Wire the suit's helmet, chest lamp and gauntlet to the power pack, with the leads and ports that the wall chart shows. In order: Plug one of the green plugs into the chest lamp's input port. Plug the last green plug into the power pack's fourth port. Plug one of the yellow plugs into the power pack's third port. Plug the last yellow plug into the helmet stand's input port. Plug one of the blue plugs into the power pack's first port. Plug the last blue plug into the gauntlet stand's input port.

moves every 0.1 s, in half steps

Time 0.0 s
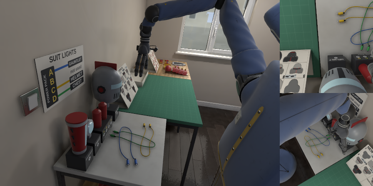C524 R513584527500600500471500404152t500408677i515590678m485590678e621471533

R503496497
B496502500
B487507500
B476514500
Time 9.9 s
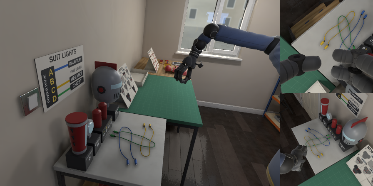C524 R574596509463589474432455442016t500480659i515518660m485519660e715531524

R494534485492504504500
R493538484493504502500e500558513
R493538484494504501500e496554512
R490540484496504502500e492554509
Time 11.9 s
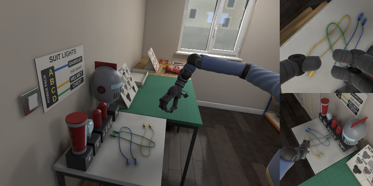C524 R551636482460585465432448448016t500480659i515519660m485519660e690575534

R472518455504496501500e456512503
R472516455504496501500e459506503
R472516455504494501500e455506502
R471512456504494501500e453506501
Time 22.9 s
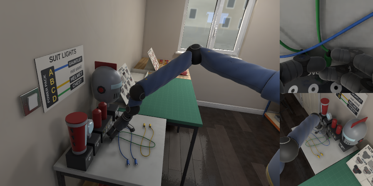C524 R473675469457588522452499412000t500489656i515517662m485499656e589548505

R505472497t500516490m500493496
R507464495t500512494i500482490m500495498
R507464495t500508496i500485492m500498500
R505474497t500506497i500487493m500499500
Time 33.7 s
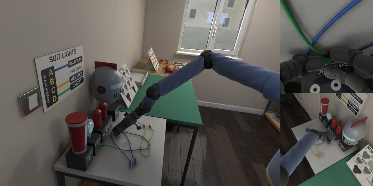C524 R478676479437577507464479409003t500486659i515515660m485507660e617558522

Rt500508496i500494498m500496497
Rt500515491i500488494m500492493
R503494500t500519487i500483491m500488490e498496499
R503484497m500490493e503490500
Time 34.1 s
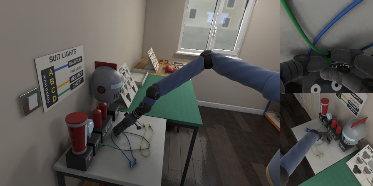C524 R478676479437577507464479409000t500488658i515517661m485500656e617558522

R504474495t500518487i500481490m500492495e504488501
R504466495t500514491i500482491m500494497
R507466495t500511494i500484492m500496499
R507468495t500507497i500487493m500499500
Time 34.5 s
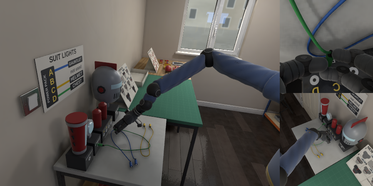C524 R478670479437577507464479409000t500491657i515518663m485500656e618555523

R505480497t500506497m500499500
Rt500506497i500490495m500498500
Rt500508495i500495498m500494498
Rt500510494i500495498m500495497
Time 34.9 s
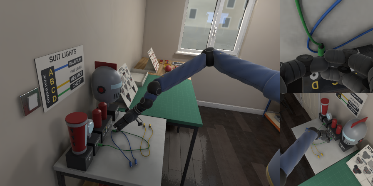C524 R479668478437577507464479409000t500493657i515506657m485502657e619554523

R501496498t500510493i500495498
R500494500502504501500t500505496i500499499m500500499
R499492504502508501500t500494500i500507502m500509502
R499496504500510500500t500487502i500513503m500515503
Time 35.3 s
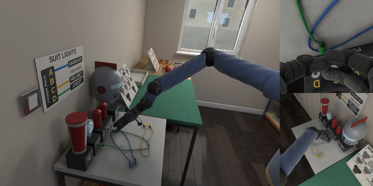C524 R479667479437577510461479410000t500491656i515508658m485506657e618554523

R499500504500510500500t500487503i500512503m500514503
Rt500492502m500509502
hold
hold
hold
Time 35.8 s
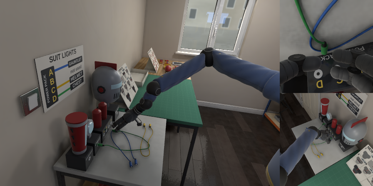C524 R478668480437577512458479412015t500480659i515518660m485518660e617554522

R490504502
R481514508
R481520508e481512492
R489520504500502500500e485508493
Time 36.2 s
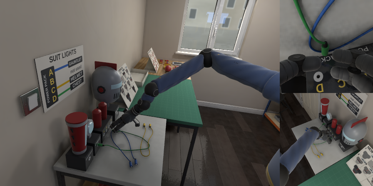C524 R475671481437577512458479412015t500480659i515518660m485518660e615555521

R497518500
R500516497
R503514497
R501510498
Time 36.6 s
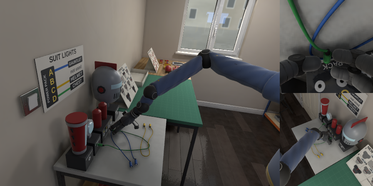C524 R475675482438577513457479412015t500480659i515518660m485518660e613557521

R501504498
hold
hold
Rt500506500i500496500m500495500
hold
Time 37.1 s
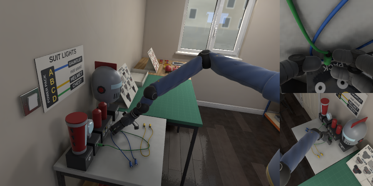C524 R475676482437577513457479412014t500481659i515518660m485517660e613558521

Ri500495501m500495500
Rt500504500m500495500
Rt500503500i500495500m500495500
Rt500498500i500499500m500495500
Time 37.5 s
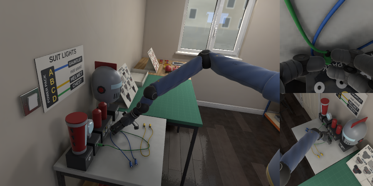C524 R475676481437577512457479412004t500487659i515516660m485511660e613558521

Rm500495500
Rt500501499m500500499
Rt500509496i500494498m500496497
Rt500515491i500488495m500491494
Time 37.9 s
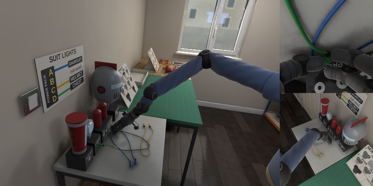C524 R475676482437577512457479412002t500487658i515516660m485507659e613558521

R501496498t500518488i500483492m500487492
R501488498i500483491
R503480497t500518487i500481490
R504470495t500515491i500482491m500495498
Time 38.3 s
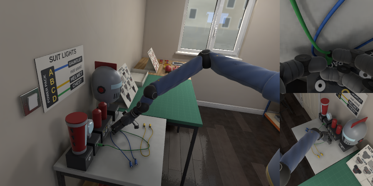C524 R475674482438577512457479412000t500490658i515518661m485501656e614557521

R507464495t500511493i500484492m500497499
R507464495t500507495i500487493m500499500e506488502
R508476496t500507496i500487494e504488501
R503486497
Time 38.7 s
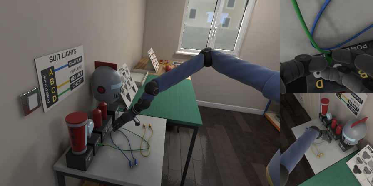C524 R476668481437577513457479412000t500490658i515518662m485502657e615554521

hold
hold
R503498497t500509494
hold
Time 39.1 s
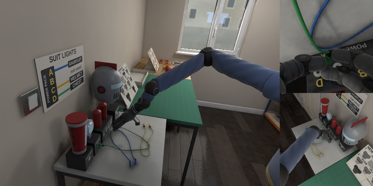C524 R476668481437577513457479412000t500489659i515517662m485502657e615553521

R504494498
R507482503503494500500
R515466510507486498500
R518444522512474497500
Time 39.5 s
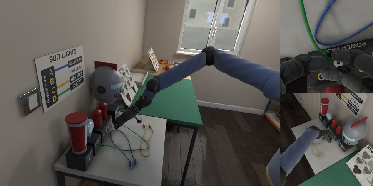C524 R478664483437577511463483409000t500489659i515517662m485502657e618552523

R513430531515468497500t500510494i500486493m500498499e547466515
R502438532512472497500t500511493i500485492m500496498
R492456522510480498500t500513491i500483491m500495497
R493478512
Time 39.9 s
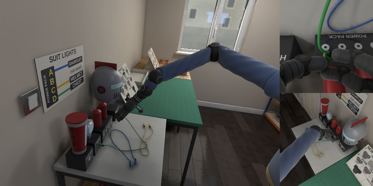C524 R478653489437578506480491402000t500489659i515517662m485501657e625546524

R497490503501496498500t500509494i500486493m500498499
Rt500508495i500487493m500499499
hold
R501498498
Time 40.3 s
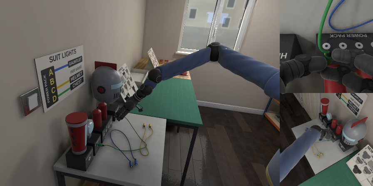C524 R478653489438578505481491402000t500489659i515517662m485502657e626546525

R500510497
R498522499
R498536499
R497544500e483520496
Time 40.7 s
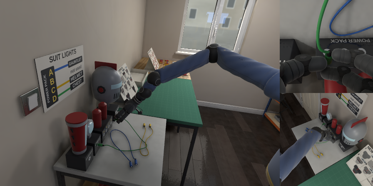C524 R477659489438578505480491402000t500489659i515517662m485502657e624548524

R494540498
R494530498
R494518498
R494506501
